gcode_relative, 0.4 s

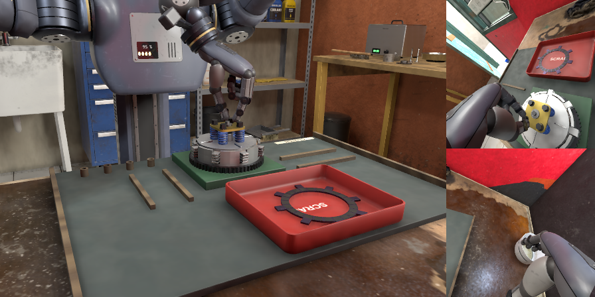R 461 -346 297, 0 0 -100, 92 -39 0, 96, tips 15 -12 123, 21 106 124, 4 106 125, -13 107 122, -28 104 102. L 431 59 107, 0 0 -100, -59 -81 0, 0, tips 15 -36 124, 16 -55 125, 6 -44 66, -10 -40 59, -21 -40 53. Camera 1060 -232 268, -87 38 -31, 40 92 2

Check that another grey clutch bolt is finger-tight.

T2 G91 G1 X0.2 Y-0.7 Z0.0 A-0.3 B0.2 C-26.1 S0.0
T2 M100 (thumb) -1.0 0.8 0.1
T2 M100 (middle) 0.1 -1.2 -2.5
T2 M100 (ring) -0.9 -1.7 -1.6
T2 M100 (little) -0.3 -1.0 -2.2
